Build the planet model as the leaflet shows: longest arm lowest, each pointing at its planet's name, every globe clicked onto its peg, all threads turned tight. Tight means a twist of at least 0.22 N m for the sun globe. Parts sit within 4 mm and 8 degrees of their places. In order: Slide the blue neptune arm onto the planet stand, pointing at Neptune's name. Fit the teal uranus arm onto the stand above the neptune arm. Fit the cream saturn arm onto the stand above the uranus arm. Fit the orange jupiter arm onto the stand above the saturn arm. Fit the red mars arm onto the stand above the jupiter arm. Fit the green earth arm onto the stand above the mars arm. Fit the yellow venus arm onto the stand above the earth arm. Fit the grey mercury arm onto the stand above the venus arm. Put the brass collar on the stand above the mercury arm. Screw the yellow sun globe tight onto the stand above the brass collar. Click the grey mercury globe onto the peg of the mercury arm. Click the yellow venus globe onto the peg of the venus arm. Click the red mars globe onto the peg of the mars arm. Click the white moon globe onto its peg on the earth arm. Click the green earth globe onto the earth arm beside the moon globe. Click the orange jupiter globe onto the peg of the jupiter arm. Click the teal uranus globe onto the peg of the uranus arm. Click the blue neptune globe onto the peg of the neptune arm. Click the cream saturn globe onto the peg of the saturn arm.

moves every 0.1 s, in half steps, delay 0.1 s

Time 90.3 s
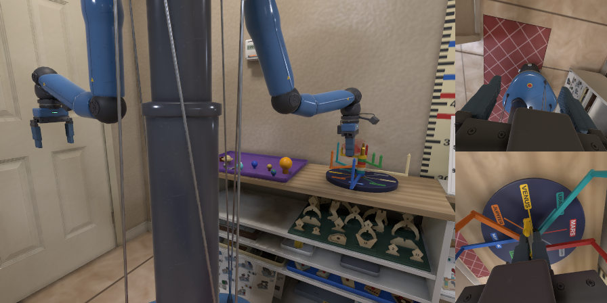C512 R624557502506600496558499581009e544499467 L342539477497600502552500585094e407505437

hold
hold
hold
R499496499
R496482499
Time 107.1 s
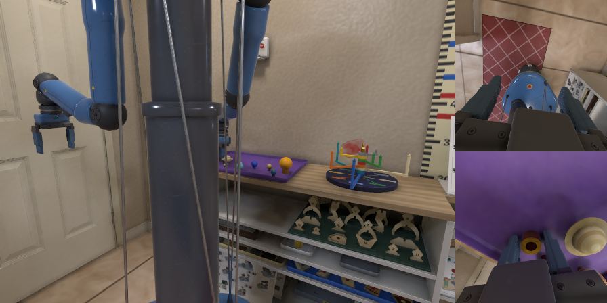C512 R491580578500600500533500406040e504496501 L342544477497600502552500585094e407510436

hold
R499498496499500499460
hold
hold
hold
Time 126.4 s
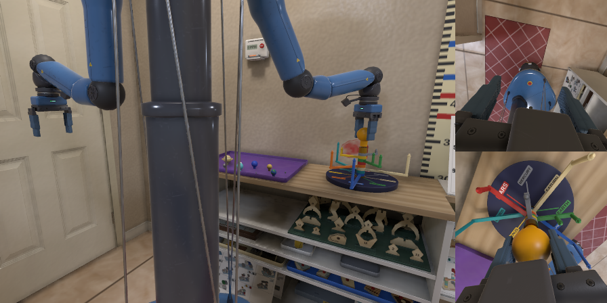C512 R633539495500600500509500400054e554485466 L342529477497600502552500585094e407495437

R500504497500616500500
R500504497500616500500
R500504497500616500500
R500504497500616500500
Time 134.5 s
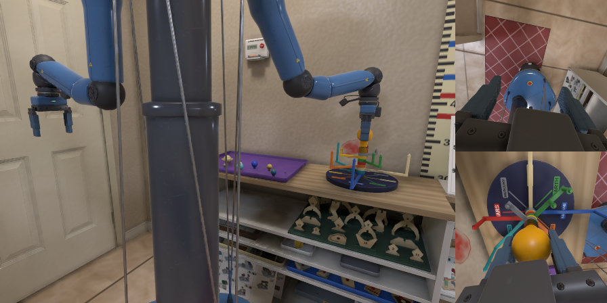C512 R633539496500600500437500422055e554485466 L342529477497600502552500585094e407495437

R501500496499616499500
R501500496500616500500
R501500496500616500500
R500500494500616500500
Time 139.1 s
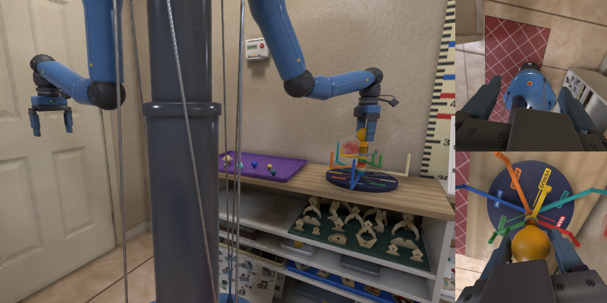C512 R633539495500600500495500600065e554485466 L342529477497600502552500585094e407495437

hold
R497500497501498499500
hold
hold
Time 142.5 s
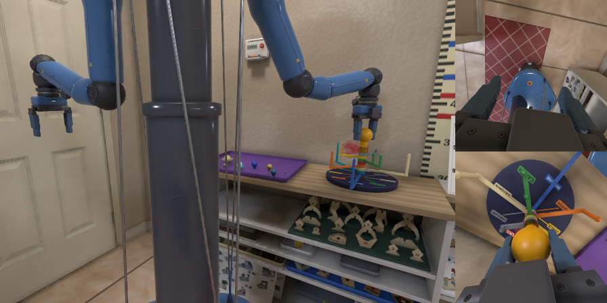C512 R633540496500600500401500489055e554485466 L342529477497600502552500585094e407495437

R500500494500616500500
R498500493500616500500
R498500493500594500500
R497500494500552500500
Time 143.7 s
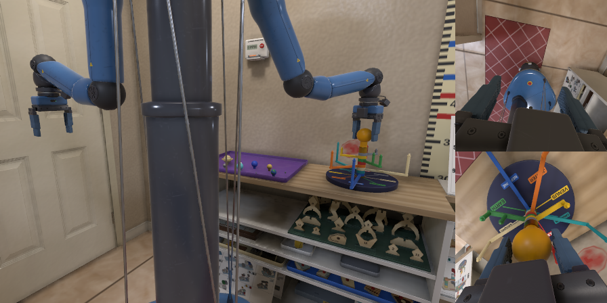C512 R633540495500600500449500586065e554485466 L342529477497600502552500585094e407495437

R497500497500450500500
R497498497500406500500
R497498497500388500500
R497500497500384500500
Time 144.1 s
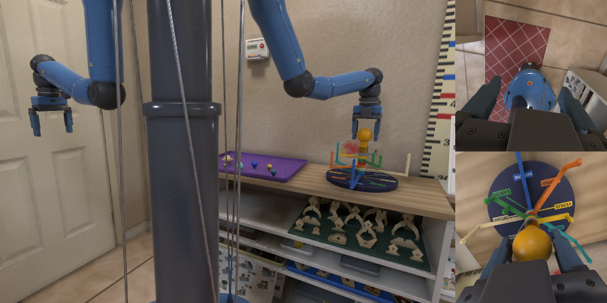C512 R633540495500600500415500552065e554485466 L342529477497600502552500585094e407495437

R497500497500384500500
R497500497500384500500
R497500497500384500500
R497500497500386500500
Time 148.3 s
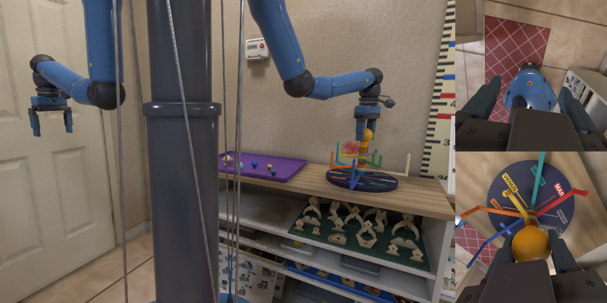C512 R633540495500600500596500530055e554485466 L342529477497600502552500585094e407495437

R500500500500616500500
R500500500500616500500
R500500500501616499500
R501500499501616499500
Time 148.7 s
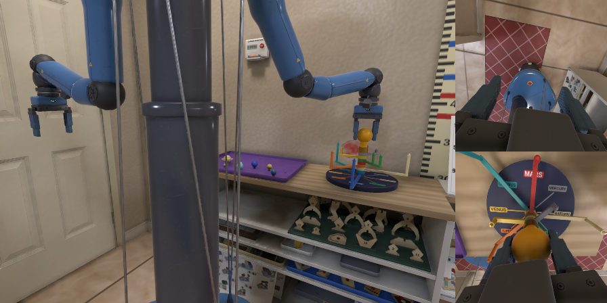C512 R633540495500600500589500454055e554485466 L342529477497600502552500585094e407495437

R501500499500616500500
R501500499500616500500
R501500499499616499500
R501500499499616499500
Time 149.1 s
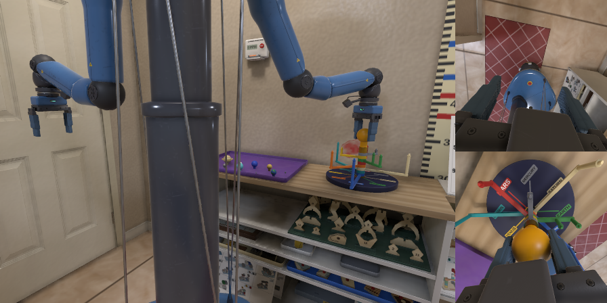C512 R633540495499600500509500400055e554485466 L342529477497600502552500585094e407495437

R503500497499616499500
R503500497499616499500
R501500496499616499500
R501500496499616499500
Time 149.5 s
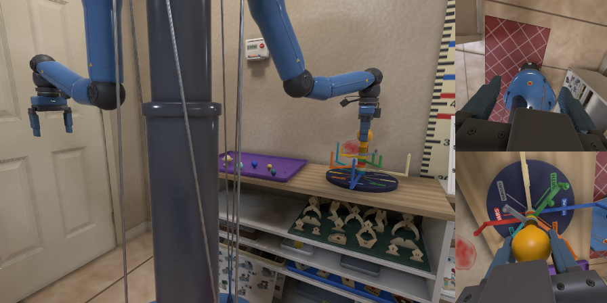C512 R633540496500600501437500423055e554485466 L342529477497600502552500585094e407495437

R501500496500616500500
R501500496500616500500
R500500494500616500500
R500500494500616500500
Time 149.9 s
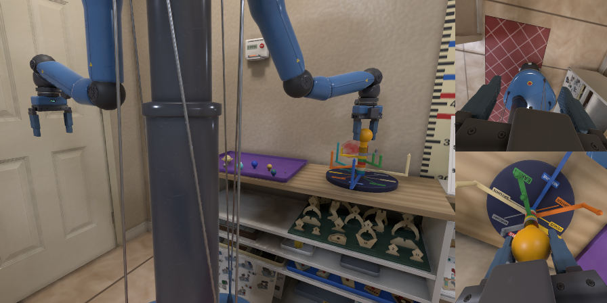C512 R633540496500600500401500511055e554486466 L342529477497600502552500585094e407495437

R499500496500616500500
R499500496500610500500
R499500496500574500500
R499500496500534500500
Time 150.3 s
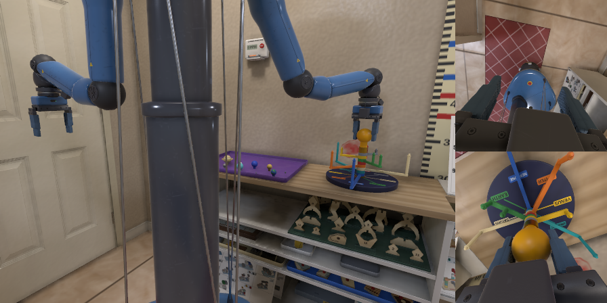C512 R633540496500600500436500577055e554485466 L342529477497600502552500585094e407495437

R499500496500512500500
hold
hold
R499500496500500500510
hold
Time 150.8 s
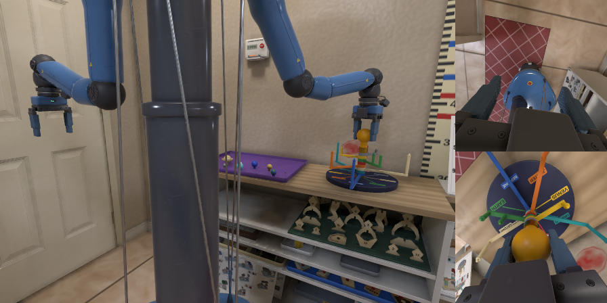C512 R633540496500600500449500586055e554485466 L342529477497600502552500585094e407495437

hold
hold
R497500497500474500500
R496500499500426500500
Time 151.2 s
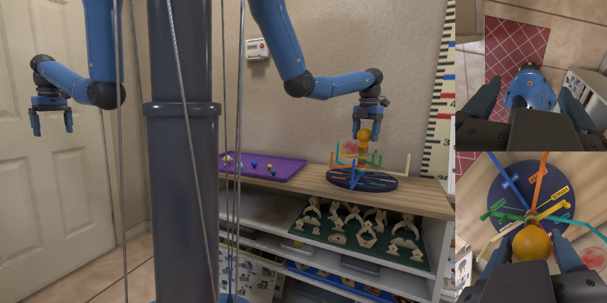C512 R633540495500600500446500584065e554485466 L342529477497600502552500585094e407495437

R494500497500394500500
R496500496500386500500
R499500496500384500500
R499500496501384501500
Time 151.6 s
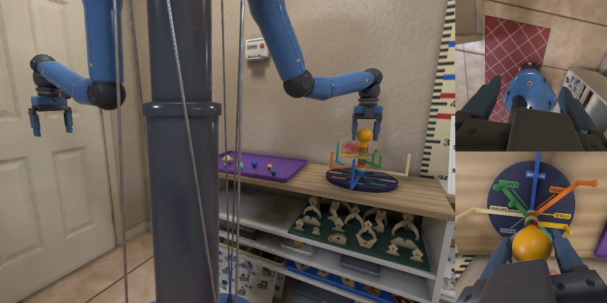C512 R633540495500600499402500521065e554485466 L342529477497600502552500585094e407495437

R497500497501384501500
R497498497500384500500
R497498497500384500500
R497500497500384500500
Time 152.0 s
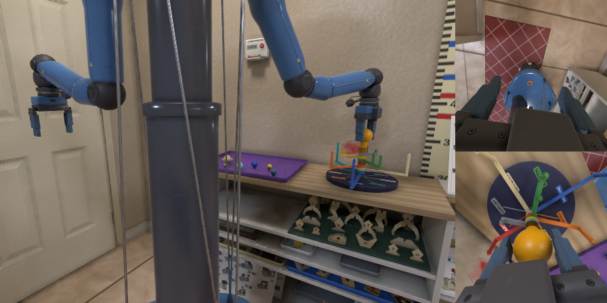C512 R633540495500600500430500429065e554485466 L342529477497600502552500585094e407495437

R497500497500386500500
R496500496500386500500
R496500496500384500500
R497500497500384500500
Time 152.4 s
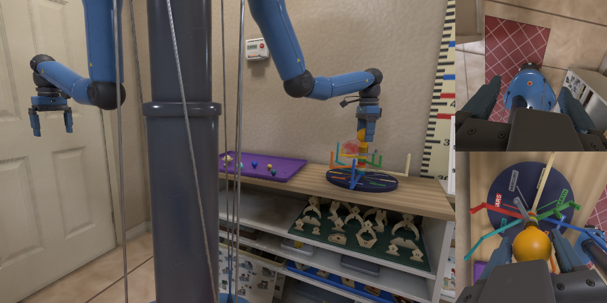C512 R633540495500600500511500401065e554485466 L342529477497600502552500585094e407495437

R497500497500386500500
R497500497500390500500
R497500497500418500500
R499500496500462500500
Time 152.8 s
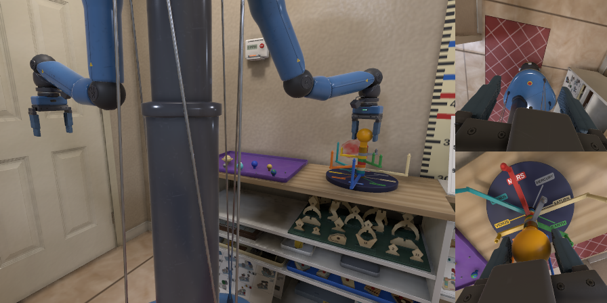C512 R633540496500600500574500432065e554485466 L342529477497600502552500585094e407495437

R499498496500490500500
hold
R497500497
R497500497500500500485
hold
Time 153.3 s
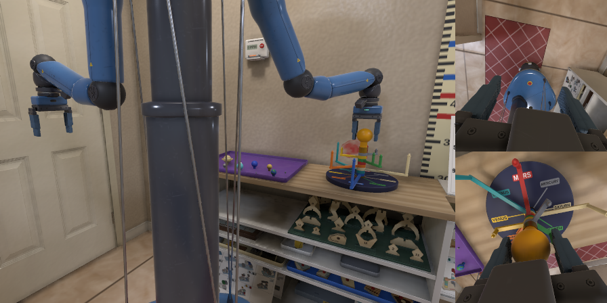C512 R633540495500600500580500440065e554485466 L342529477497600502552500585094e407495437

hold
hold
hold
hold
R499500496501528499500
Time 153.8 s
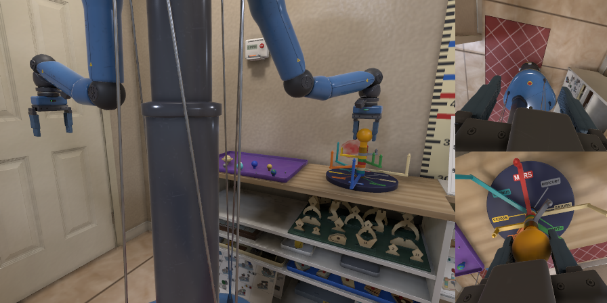C512 R633540496500600500580500440055e554485466 L342529477497600502552500585094e407495437

R499500496501574499494
R499500496500606500500
R499500496500616500500
R497500497500616500500
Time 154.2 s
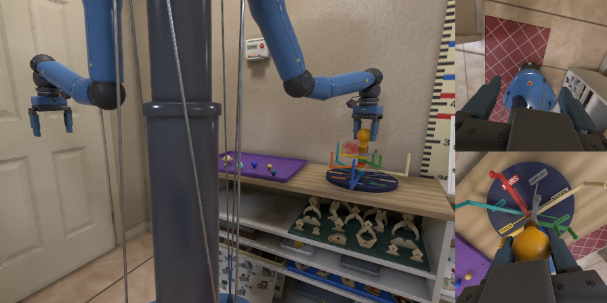C512 R633540496500600500543500410055e554485466 L342529477497600502552500585094e407495437

R497500497500616500500
R497500497500616500500
R497500497500616500500
R497500497500616500500
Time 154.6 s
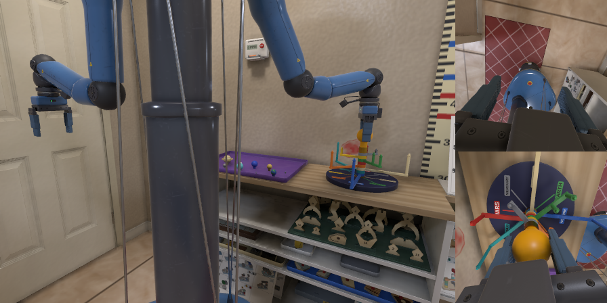C512 R633540495500600500447500415055e554485466 L342529477497600502552500585094e407495437

R499500499500616500500
R499500499500614500500
R499500499500614500500
R499500499500588500500
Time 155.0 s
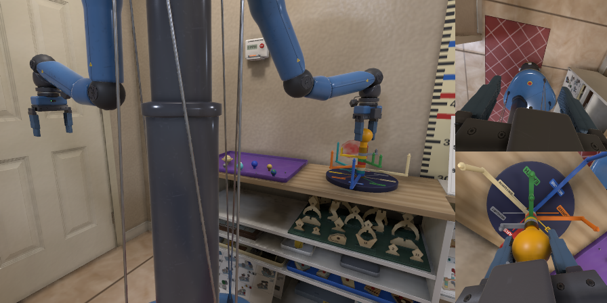C512 R633540495500600500403500476055e554485466 L342529477497600502552500585094e407495437

R500500500500542500500
hold
hold
R500500497500504500513
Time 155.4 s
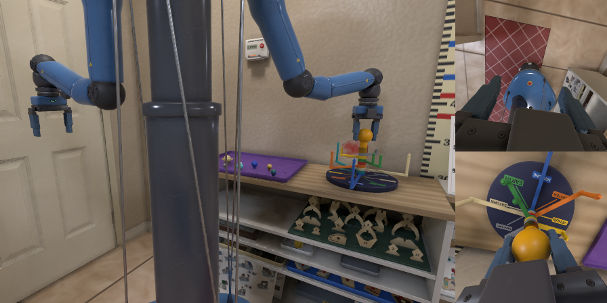C512 R633540495500600500401500514055e554485466 L342529477497600502552500585094e407495437

hold
R499500499501502499500
R499500499
R497498497
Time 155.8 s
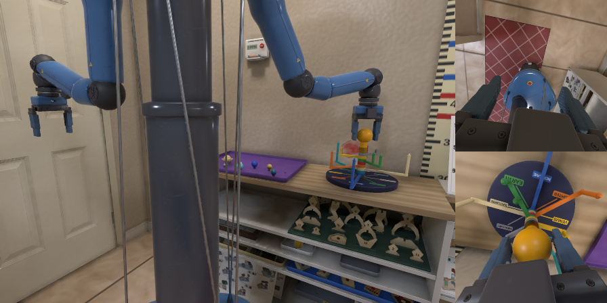C512 R633540496500600500401500515068e554485466 L342529477497600502552500585094e407495437

R497482494
R496460496
R497438497
R496428499
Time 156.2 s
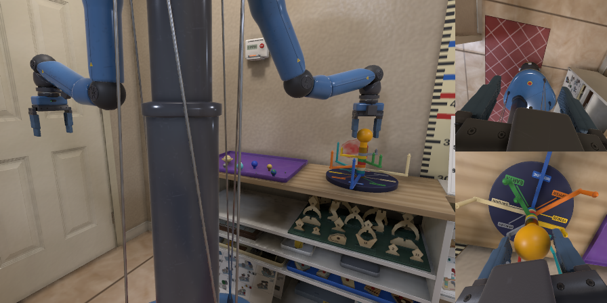C512 R633534495500600500401500516068e554485466 L342529477497600502552500585094e407495437

R482446502500498500500
R463474509500494500500
R431494520501490496500
R403504529504486493500
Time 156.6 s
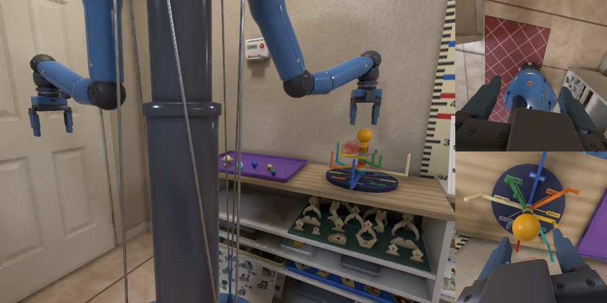C512 R628524497501600500401501513068e549488466 L342529477497600502552500585094e407495436

R383516535503482494500
R376526536500482500500
R375536535497482506500
R376544534497482509500
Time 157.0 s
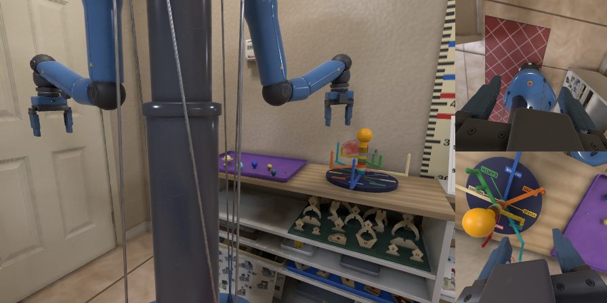C512 R606527505504600502400504501068e533493463 L342529477497600502552500585094e407495436

R378548535497482506500
R378548535499482504500
R378546535500482503500
R378546535501482501500
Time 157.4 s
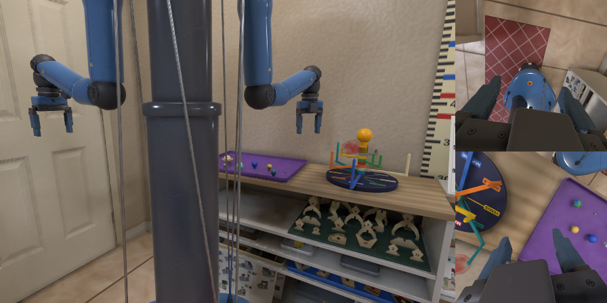C512 R576538514500600499401500486068e516495454 L342529477497600502552500585094e407495437

R376548536501482501500
R378548538501482501500
R379546536501482501500
R378546538501482501500
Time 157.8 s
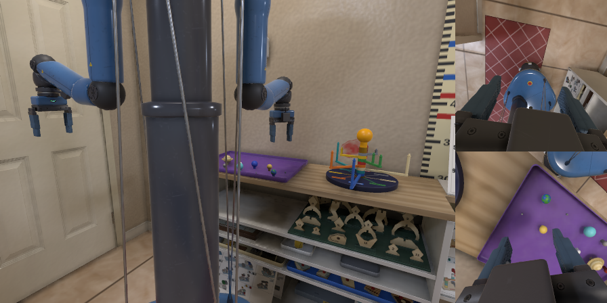C512 R553546522500600499403500474068e512495448 L342529477497600502552500585094e407495436

R376548536501482501500
R376546536501482501500
R376546539501482501500
R378546538501482501500
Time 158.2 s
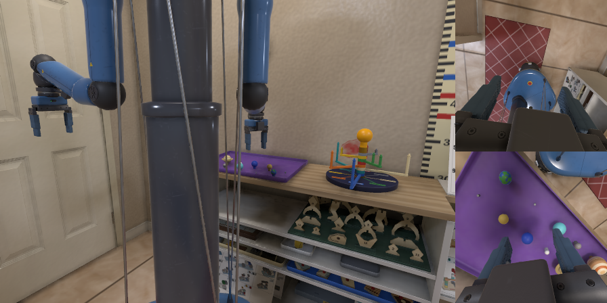C512 R524557531501600500409501459068e514495449 L342529477497600502552500585094e407495437

R382544536501484501500
R390540533500486503500
R421528524500488503500
R454516514501492501500
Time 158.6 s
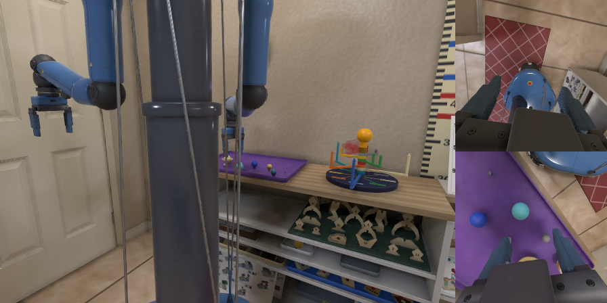C512 R502565538501600500413500450068e513495458 L342529477497600502552500585094e407495437

R475510506
R484504502
R492502500
hold
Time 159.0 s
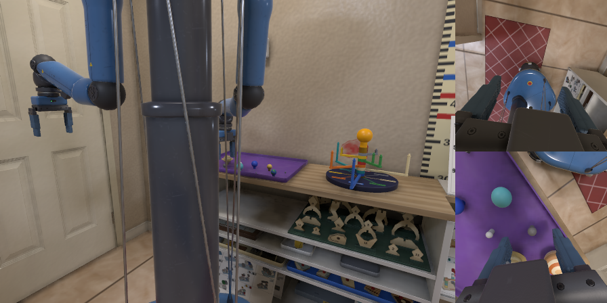C512 R495568540500600500415500447068e512495461 L342529477497600502552500585094e407495437

hold
hold
R497500497500500500462
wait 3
R497502497
hold
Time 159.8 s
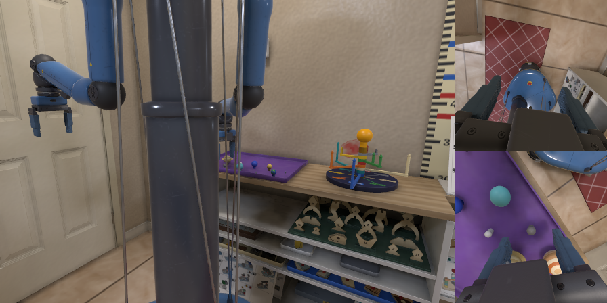C512 R495568541500600500415500447068e512495461 L342529477497600502552500585094e407495437

hold
hold
hold
hold
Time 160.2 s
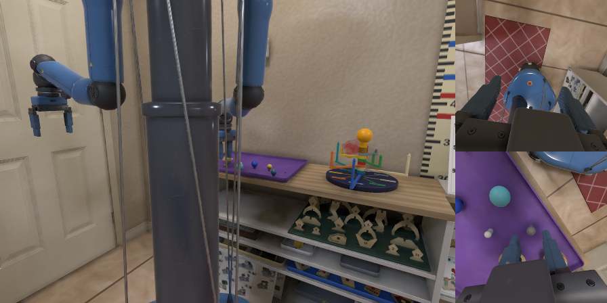C512 R495568541500600500415500447030e512495461 L342529477497600502552500585094e407495437

R497508500
R496524501500498500500
R496538501
R496544501
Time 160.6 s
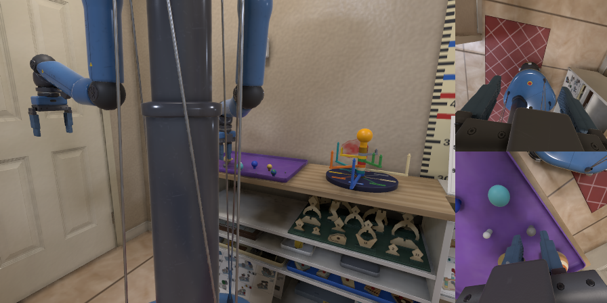C512 R495572541500600500416500446030e511495463 L342529477497600502552500585094e407495437

R496538499
R497524497
R497510497
hold
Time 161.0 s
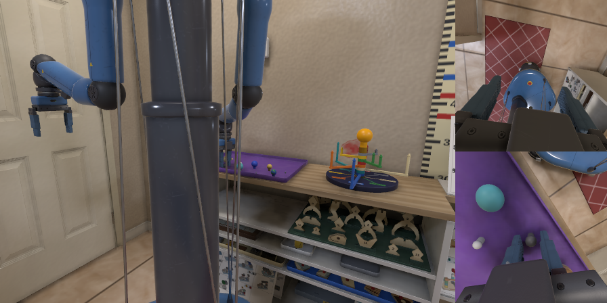C512 R495578541500600500416500446030e511495465 L342529477497600502552500585094e407495437

hold
hold
R499500499500500500470
hold
hold
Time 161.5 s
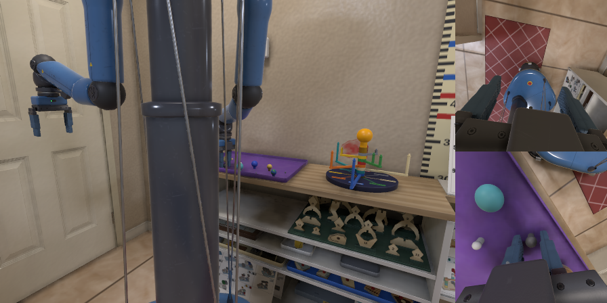C512 R495578541500600500416500446030e511495465 L342529477497600502552500585094e407495437

R499500496
hold
hold
hold
hold
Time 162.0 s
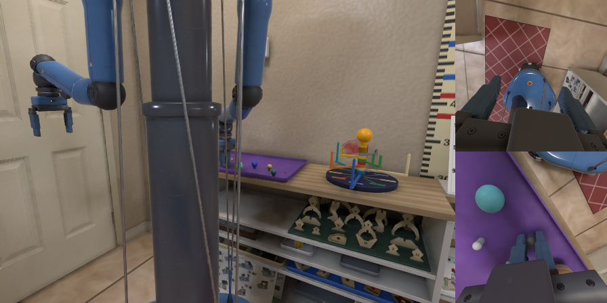C512 R495578541500600500416500446016e511495465 L342529477497600502552500585094e407495437

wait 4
R497482497
R500460497
R514430494500498500500
R531406488500496500500
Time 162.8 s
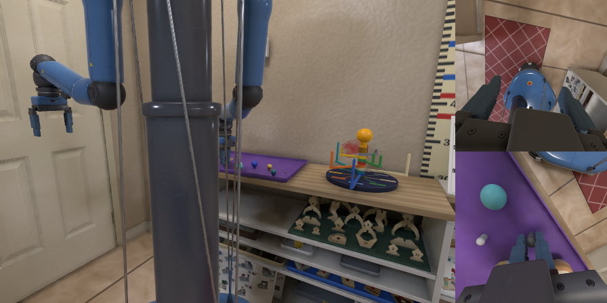C512 R495574541500600500416500446016e511495463 L342529477497600502552500585094e407495437

R555398481501494499500 L497502497
R576400476504492499500
R587404473506490500500
R593408473507488498500
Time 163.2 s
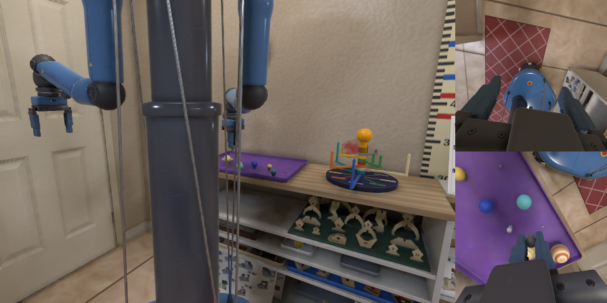C512 R507552538499600502418501442016e514495454 L342529477497600502552500585094e407495437

R596410473507488496500
R597412471507490493500
R601420470508488491500
R608434468508488489500
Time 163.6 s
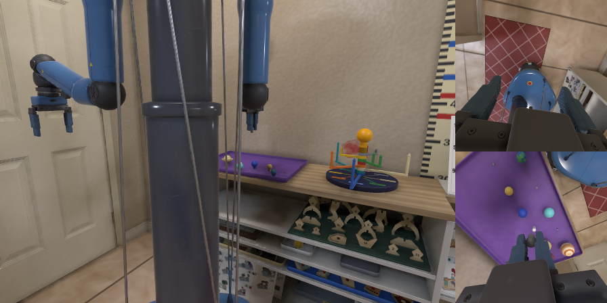C512 R531529532501600510424507435016e513495448 L342529477497600502552500585094e407495437

R620456465505488489500
R628478462501486487500
R632492461497486489500
R634498459496486490500
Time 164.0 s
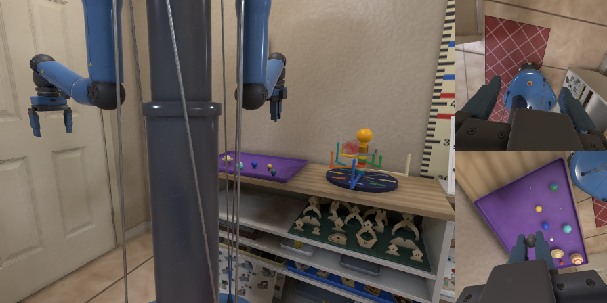C512 R555521525506599513431514429016e513495450 L342529477497600502552500585094e407495437

R634502459494486492500
R634502459491486492500
R632500458491484495500
R632500455491484497500
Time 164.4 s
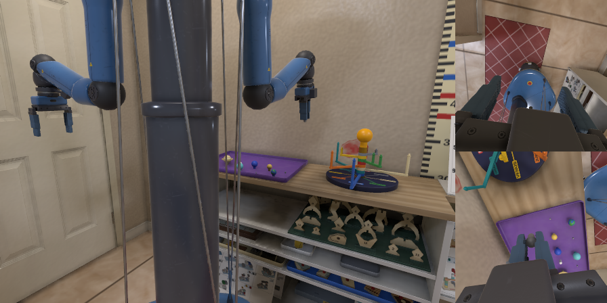C512 R588521516510599509441513420016e524495460 L342529477497600502552500585094e407495437

R632500455492486500500
R631500456492486503500
R629498458492486506500
R629498458493486507500
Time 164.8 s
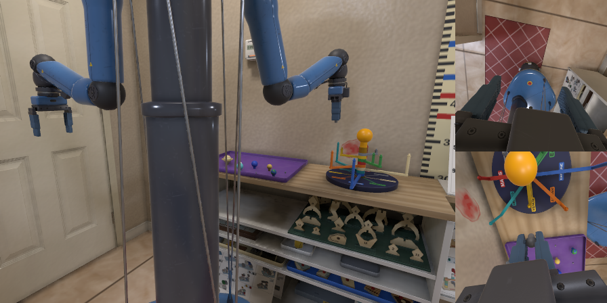C512 R613521508508600505450508414016e539491466 L342529477497600502552500585094e407495437

R624498458493484507500
R612500461494486506500
R584514470497490503500
R553534479500494500500
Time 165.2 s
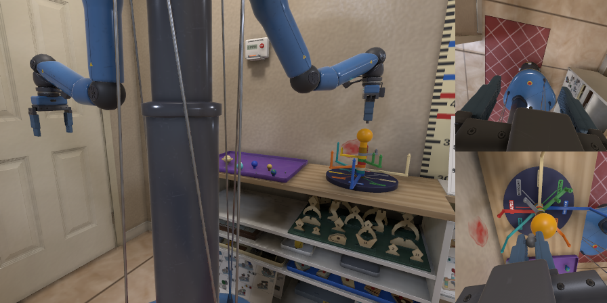C512 R640521500501600500459500409016e562480470 L342529477497600502552500585094e407495437

R522568488
R504590493
R496576496
R494546497
